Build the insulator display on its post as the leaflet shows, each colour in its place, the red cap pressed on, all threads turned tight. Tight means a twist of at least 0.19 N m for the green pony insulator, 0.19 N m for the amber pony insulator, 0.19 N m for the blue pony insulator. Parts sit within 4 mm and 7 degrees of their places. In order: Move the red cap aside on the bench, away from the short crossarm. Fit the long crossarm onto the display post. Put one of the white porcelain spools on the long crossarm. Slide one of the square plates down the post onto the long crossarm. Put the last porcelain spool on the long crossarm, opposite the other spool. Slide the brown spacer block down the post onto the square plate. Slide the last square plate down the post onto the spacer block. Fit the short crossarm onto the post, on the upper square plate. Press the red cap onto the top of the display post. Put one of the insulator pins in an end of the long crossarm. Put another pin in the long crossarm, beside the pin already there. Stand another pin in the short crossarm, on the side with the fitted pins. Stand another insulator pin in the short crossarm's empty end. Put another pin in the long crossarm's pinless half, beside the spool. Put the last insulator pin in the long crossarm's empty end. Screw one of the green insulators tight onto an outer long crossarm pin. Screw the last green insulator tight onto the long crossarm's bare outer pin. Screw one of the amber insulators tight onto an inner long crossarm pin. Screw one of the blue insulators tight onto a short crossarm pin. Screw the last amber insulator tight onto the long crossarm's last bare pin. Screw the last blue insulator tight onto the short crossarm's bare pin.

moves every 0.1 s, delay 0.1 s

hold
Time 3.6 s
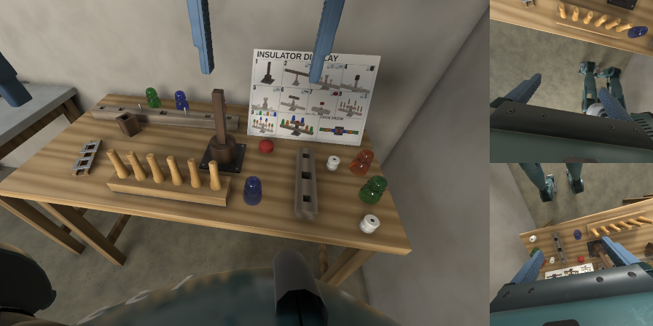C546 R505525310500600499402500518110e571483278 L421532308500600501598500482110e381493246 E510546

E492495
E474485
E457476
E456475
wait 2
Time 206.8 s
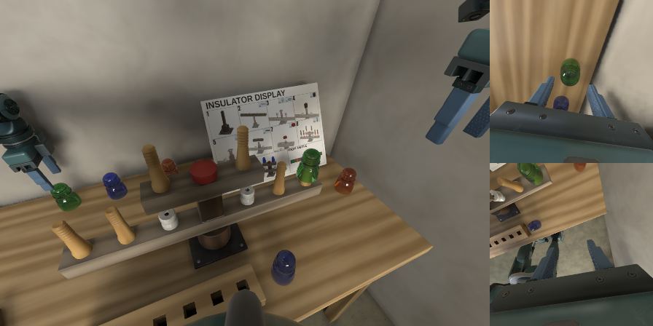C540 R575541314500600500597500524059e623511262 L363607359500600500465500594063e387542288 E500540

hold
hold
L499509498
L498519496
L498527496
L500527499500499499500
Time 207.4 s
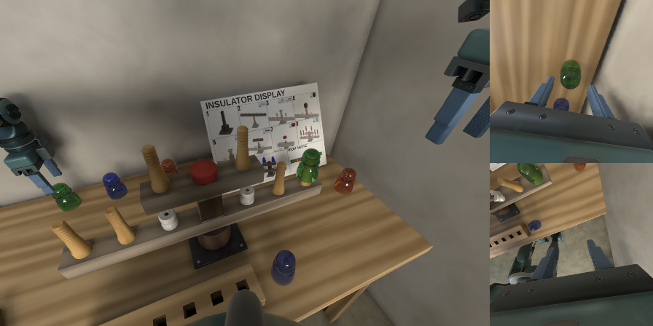C540 R575541314500600500597500524059e623511262 L363611358500600500465500594063e386543287 E500540

L501523500e507508508
L500516500500500500500e505505505
L500508501
L500503500
hold
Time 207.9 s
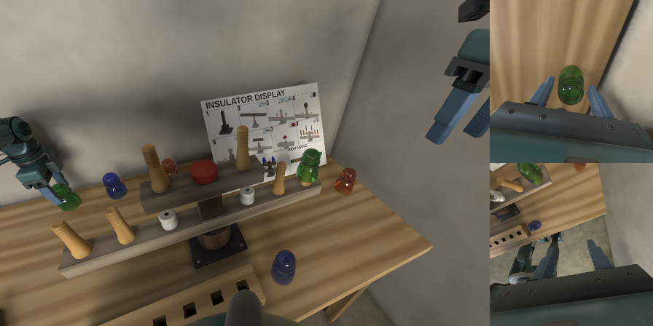C540 R575541314500600500597500524059e623511262 L363621357500600500465500594063e388548289 E500540

L499500500500500500460
L499500500500500500460
L500500500500500500460
L501500500500500500460
L500500500500500500460
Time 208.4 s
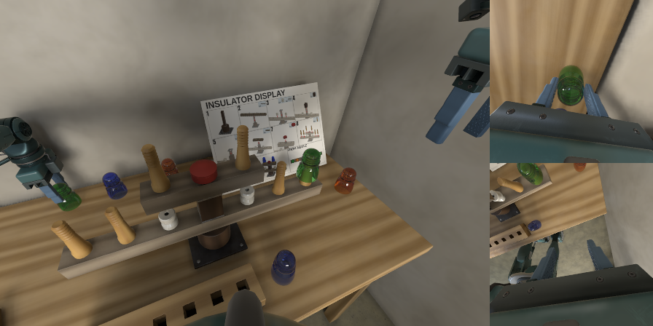C540 R575541314500600500597500524059e623511262 L363621358500600500465500594047e389548289 E500540

L500500500500500500490
L500500500500500500490
L500500500500500500490
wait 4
L501484500
L502466498
L509449491
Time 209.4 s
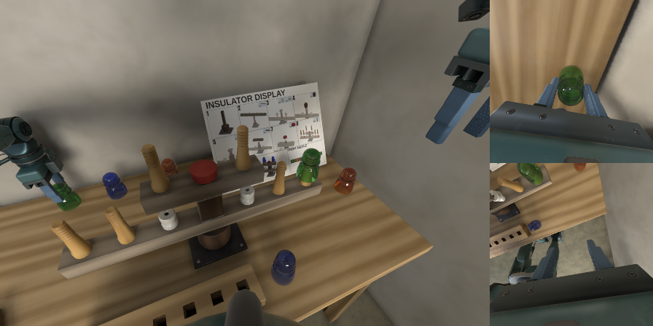C540 R575541314500600500597500524059e623511262 L363619357500600500465500594047e388547288 E500540

L517441483
L523438478
L525438476e481475469
L526440474499499500500e486478473
L528442473e489483475
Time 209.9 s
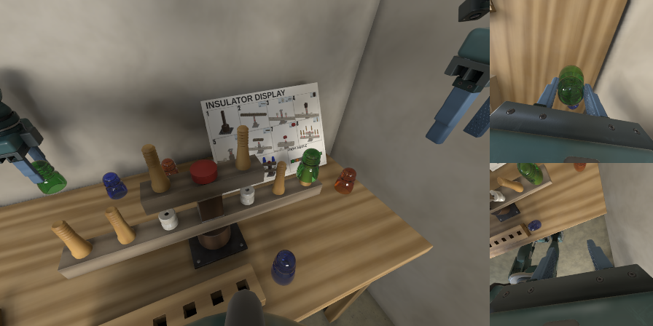C540 R575541314500600500597500524059e623511262 L371591349500600501464499593047e376533274 E500540

L532447469e491487478
L535451466
L540461460499500500500
L544470457
L547483454
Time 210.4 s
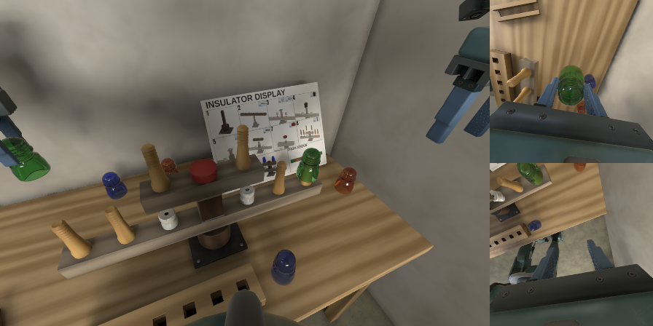C540 R575541314500600500597500524059e623511262 L388565333500600500463500593047e371527261 E500540

L549491453
L548497454499499500500
L544502458
L530512472
L515519486
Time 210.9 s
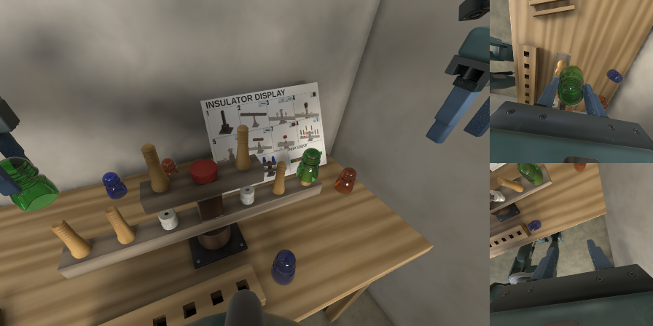C540 R575541314500600500597500524059e623511262 L412561310499600500462500593047e368529253 E500540

L505515496
L501506499
hold
hold
L501506499501500499500
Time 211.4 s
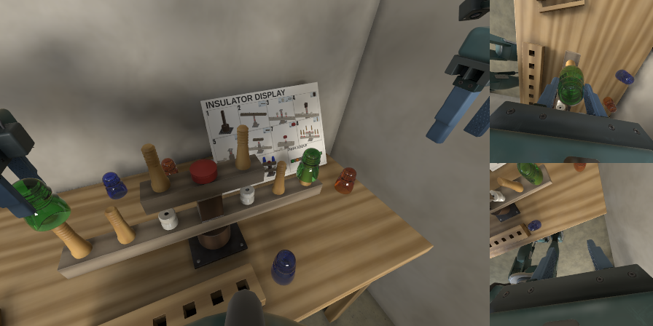C540 R575541314500600500597500524059e623511262 L416566306500600499462501593047e367531252 E500540

L501513498
L501520498
L500524499
L500526500
L500524500
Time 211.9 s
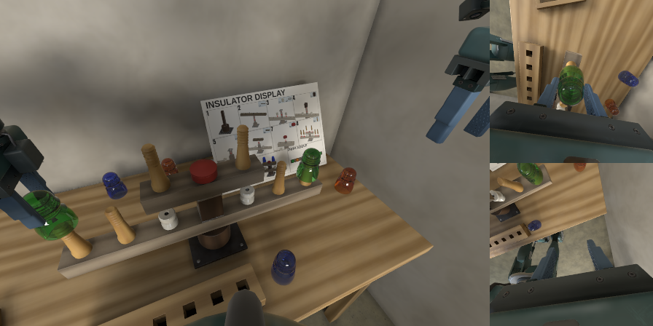C540 R575541314500600500597500524059e623511262 L416574305501600500462500593047e367533249 E500540

L500519500
L500513500
L500506500
hold
hold
